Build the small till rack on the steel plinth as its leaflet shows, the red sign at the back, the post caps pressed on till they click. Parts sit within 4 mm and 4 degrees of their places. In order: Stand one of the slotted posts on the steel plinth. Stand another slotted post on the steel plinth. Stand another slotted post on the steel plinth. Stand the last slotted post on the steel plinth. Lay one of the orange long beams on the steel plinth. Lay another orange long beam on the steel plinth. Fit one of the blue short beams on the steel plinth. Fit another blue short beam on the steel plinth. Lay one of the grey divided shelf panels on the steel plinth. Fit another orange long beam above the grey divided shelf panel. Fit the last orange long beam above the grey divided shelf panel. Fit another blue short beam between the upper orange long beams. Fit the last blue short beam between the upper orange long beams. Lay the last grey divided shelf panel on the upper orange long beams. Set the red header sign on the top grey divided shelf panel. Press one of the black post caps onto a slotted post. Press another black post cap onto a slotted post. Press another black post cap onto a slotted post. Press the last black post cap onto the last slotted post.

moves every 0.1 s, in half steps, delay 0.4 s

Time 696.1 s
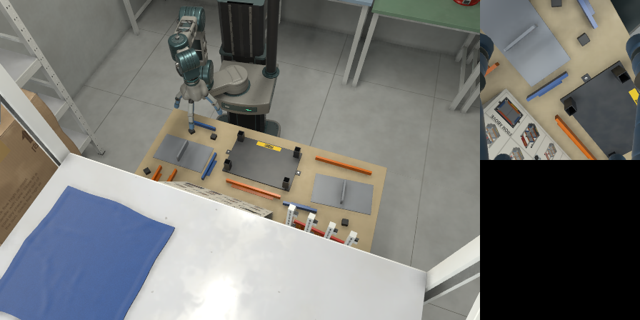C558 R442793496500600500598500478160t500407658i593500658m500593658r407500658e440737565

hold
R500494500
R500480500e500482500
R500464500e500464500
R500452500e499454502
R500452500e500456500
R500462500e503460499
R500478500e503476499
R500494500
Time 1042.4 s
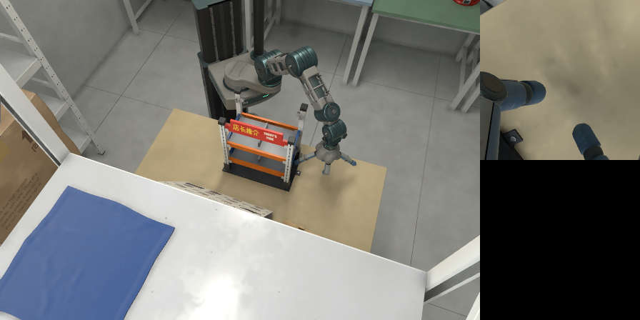C558 R577854460500600500495500400046t500468657i626500636m500532657r376500637e546748511

R509396489500504500500
R497384491500504500500
R486378496500504500500
R476378501e477474523
R468380505502504501500
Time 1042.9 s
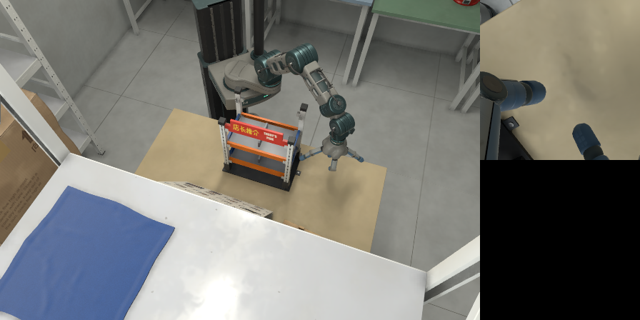C558 R582839457500600500493500400046t500468657i626500636m500532657r376500637e546746512

R461382508502504501500
R450386510502504501500
R442388515502504501500
R432396523502504501500
R424404529
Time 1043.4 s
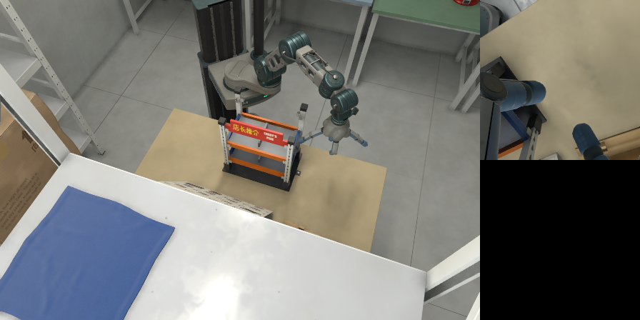C558 R577807457500600499490499401046t500468657i626500636m500532657r376500637e540738519

R411416533502504501500
R406426537502504501500
R400438542502504501500
R394448545
R390456547502502501500
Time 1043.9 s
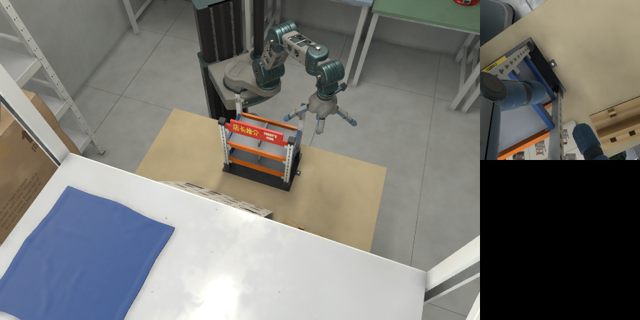C558 R559778463501600499487499401046t500468657i626500636m500532657r376500637e529731525

R387462548502504501500e469492551
R386468550503504502500
R386472550502504504500
R385476547501504503500
R385476547502506501500
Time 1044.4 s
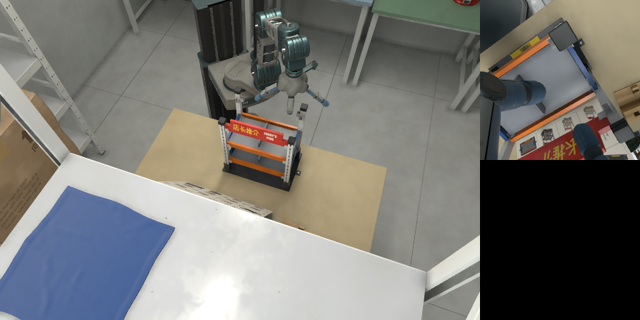C558 R532763474501600499484499401046t500468657i626500636m500532657r376500637e517726539

R387478545503506502500
R393480539503506502500
R411486530e499504490
R424492524501504503500e515498484
R419502525501506503500e513498480
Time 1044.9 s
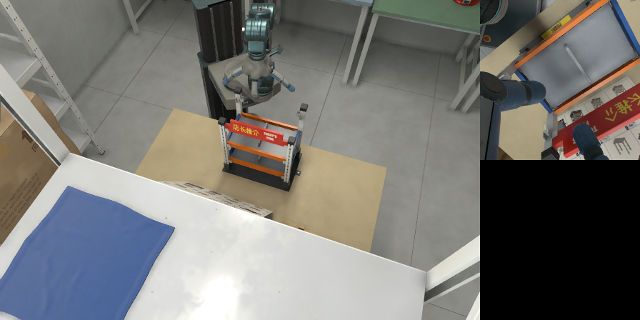C558 R501756487501600499479499402046t500468657i626500636m500532657r376500637e511726550

R402516529502508504500
R393540528503508502500
R399564522502506501500
R419584518501506503500
R434598514501506503500
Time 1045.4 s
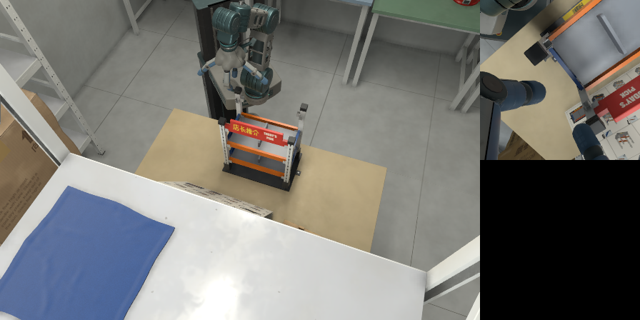C558 R478754496501600499475499403046t500468657i626500636m500532657r376500637e511727548

R447606508
R453610505501504503500
R459614504501504503500
R463616502499504502500
R467614502499504502500
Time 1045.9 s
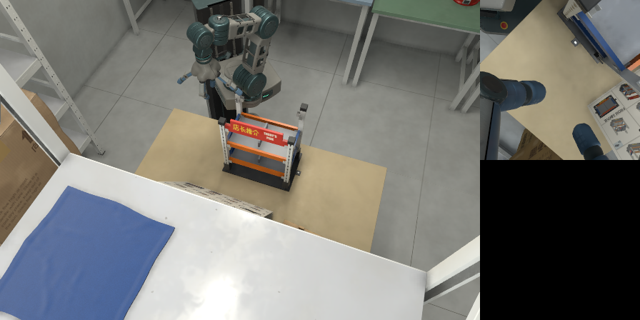C558 R455774501501600499470500405046t500468657i626500636m500532657r376500637e510728543

R473612501499504502500
R477604502
R482590502501502503500
R487568501501504503500
R493546500
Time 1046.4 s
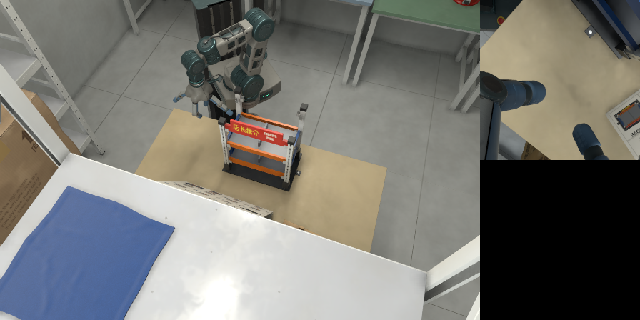C558 R445804501501600500467500406046t500468657i626500636m500532657r376500637e506727539

R496524499
hold
hold
hold
R509500497
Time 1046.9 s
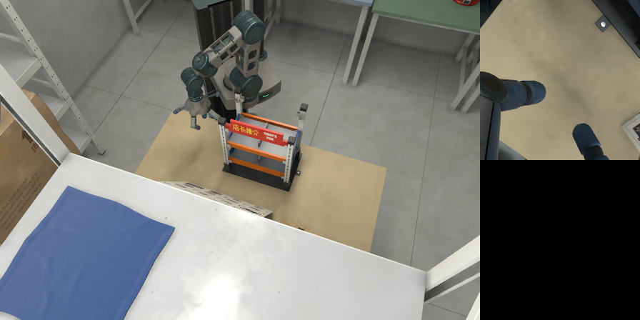C558 R441823501500600500464500407046t500468657i626500636m500532657r376500637e498726534

R516500494
R516500494
R512500496
R509500497
R509500497i499500500
hold
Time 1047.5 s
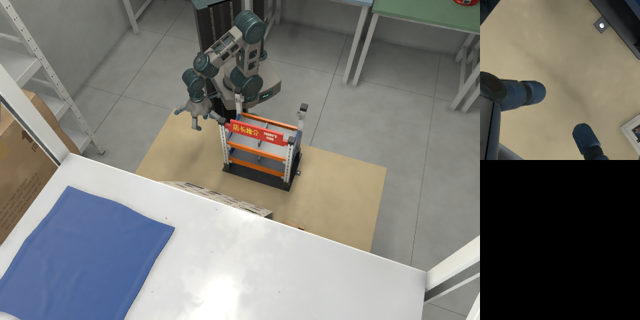C558 R443823501500600500464500407046t500468657i626500636m500532657r376500637e498726534

R503502499i499500500
R493504503
R484506506500500500500i503500497
R481512507i504500497
R481524507
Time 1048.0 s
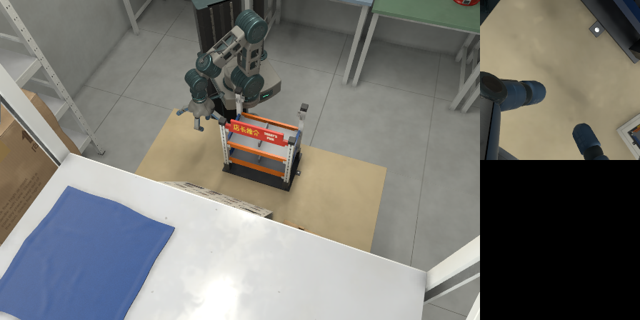C558 R445823500500600500464500407046t500468657i623500638m500532657r376500637e500726535

R489552505
R496576502i501500499e460504466
R500590500e452510461
R503592499e445518464
R500582500e450522470
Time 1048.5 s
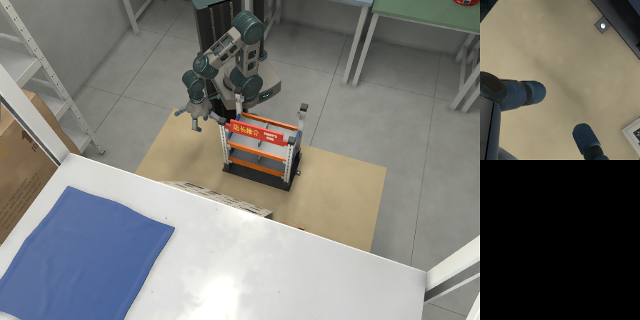C558 R442826501500600500464500407046t500468657i625500637m500532657r376500637e496726533

R502566501
R509540497
R514518493
R516506494
R512500496e515502503
